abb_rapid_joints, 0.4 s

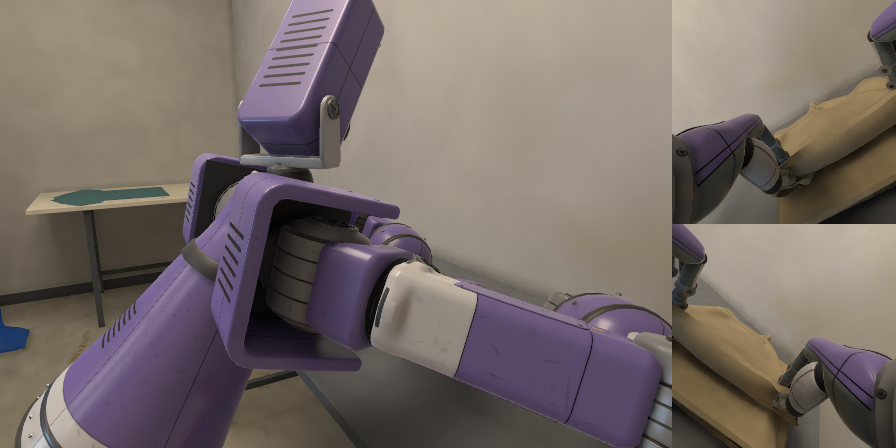R joints 106 59 -95 119 17 -40 70, 570 -130 872, 38 14 -92, 83 38 40, 3, tips 15 33 125, 21 51 126, 3 50 126, -12 47 122. L joints 108 24 -101 124 17 -115 114, 498 56 873, 38 14 -92, -86 -32 -40, 3, tips 15 -32 124, 21 -51 126, 6 -50 126, -13 -45 121. Torso joints 361. Base. Camera -76 -599 1273, 38 90 -22, 92 -39 -1
T_ROB_R: MoveAbsJ [106.3,58.8,-94.6,118.6,17.0,-40.2,70.2], vmax, fine, tool0;
T_ROB_R: g_MoveTo 2.6;
T_ROB_R: Set_thumb [15.3,33.0,124.9];
T_ROB_R: Set_index [21.2,51.0,125.8];
T_ROB_R: Set_middle [3.3,50.2,126.3];
T_ROB_R: Set_ring [-12.4,47.4,122.2];
T_ROB_L: MoveAbsJ [108.2,24.0,-101.0,124.4,17.4,-115.0,113.7], vmax, fine, tool0;
T_ROB_L: g_MoveTo 2.8;
T_ROB_L: Set_thumb [14.9,-32.5,124.5];
T_ROB_L: Set_index [21.1,-50.7,125.8];
T_ROB_L: Set_middle [6.0,-49.8,125.5];
T_ROB_L: Set_ring [-12.9,-45.3,121.0];
Set_torso [361.2];
Set_base [0.0,0.0,0.0];

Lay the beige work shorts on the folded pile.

T_ROB_R: MoveAbsJ [102.5,60.5,-93.4,120.4,11.3,-39.9,74.3], vmax, fine, tool0;
T_ROB_R: g_MoveTo 0.0;
T_ROB_R: Set_thumb [21.3,77.1,101.7];
T_ROB_R: Set_index [18.1,23.7,111.1];
T_ROB_R: Set_middle [5.3,35.9,118.2];
T_ROB_R: Set_ring [-12.3,47.0,122.0];
T_ROB_L: MoveAbsJ [113.8,20.6,-109.7,125.1,21.8,-114.9,123.1], vmax, fine, tool0;
T_ROB_L: g_MoveTo 0.0;
T_ROB_L: Set_thumb [20.4,-76.4,101.5];
T_ROB_L: Set_index [18.2,-24.6,112.4];
T_ROB_L: Set_middle [4.8,-36.4,117.7];
T_ROB_L: Set_ring [-11.6,-41.2,118.8];
Set_base [0.0,0.2,0.0];
